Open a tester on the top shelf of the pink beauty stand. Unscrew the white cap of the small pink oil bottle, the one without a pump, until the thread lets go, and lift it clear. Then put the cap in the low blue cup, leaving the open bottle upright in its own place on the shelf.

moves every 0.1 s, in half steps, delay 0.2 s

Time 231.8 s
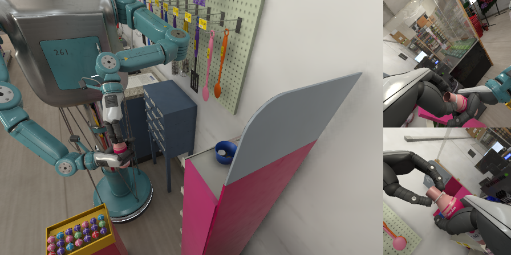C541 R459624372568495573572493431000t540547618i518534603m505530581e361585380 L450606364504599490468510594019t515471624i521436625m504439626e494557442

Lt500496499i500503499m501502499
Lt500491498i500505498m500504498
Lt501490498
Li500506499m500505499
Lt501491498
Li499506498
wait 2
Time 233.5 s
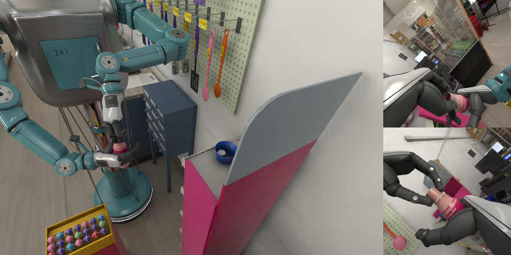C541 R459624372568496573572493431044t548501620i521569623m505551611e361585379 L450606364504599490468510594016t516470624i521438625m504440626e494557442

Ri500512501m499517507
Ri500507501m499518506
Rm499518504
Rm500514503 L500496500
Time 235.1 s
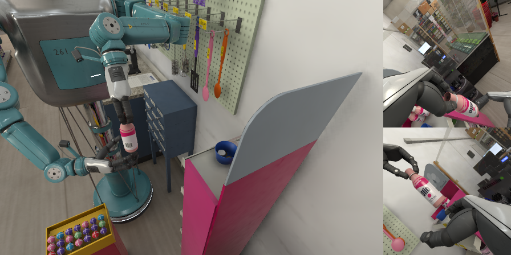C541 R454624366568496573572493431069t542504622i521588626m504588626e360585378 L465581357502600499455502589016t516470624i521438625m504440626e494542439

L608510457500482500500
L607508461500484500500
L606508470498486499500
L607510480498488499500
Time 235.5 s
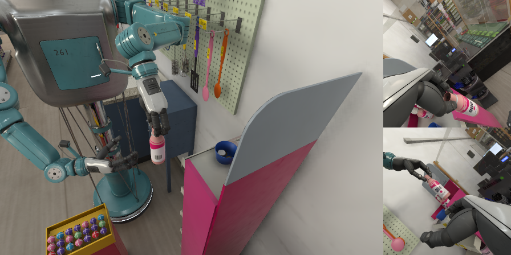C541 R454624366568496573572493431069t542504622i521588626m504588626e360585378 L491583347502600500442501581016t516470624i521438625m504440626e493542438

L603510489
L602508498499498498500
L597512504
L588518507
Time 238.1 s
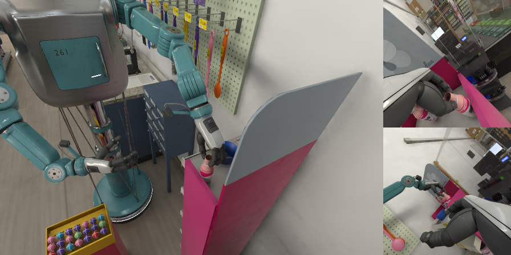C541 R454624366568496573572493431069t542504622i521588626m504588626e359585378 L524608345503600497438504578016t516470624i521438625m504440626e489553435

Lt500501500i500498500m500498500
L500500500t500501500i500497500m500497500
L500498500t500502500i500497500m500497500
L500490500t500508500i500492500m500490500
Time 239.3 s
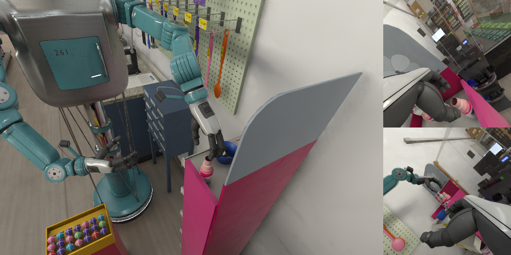C541 R454624366568496573572493431069t542504622i521588626m504588626e359585378 L515593345503600497438505578052t515486625i521420626m504420626e493547439

L431478500
L450486501
L471490501
L487494500
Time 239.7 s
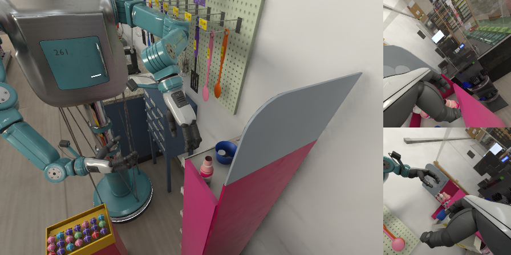C541 R454624366568496573572493431069t542504622i521588626m504588626e359585378 L500588345503600497438505578052t515486625i521420626m504420626e493545438

hold
L500500500
hold
hold
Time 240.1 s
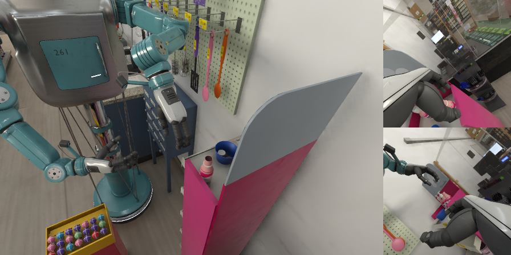C541 R454624366568496573572493431069t542504622i521588626m504588626e359585378 L497587345503600497438504578052t515486625i521420626m504420626e493544438

hold
hold
hold
hold
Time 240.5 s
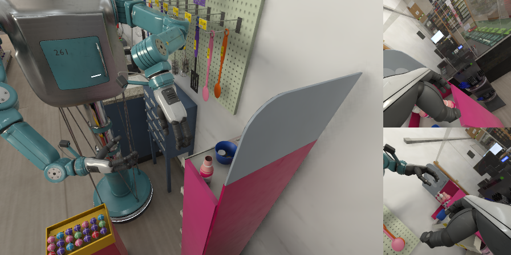C541 R454624366568496573572493431069t542504622i521588626m504588626e359585378 L497587345503600497438504578052t515486625i521420626m504420626e493544438

hold
hold
hold
hold
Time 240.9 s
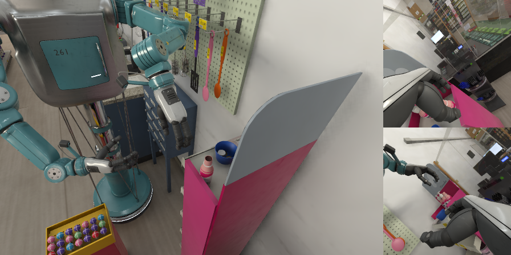C541 R454624366568496573572493431069t542504622i521588626m504588626e359585378 L497587345503600497438504578052t515486625i521420626m504420626e493544438

done
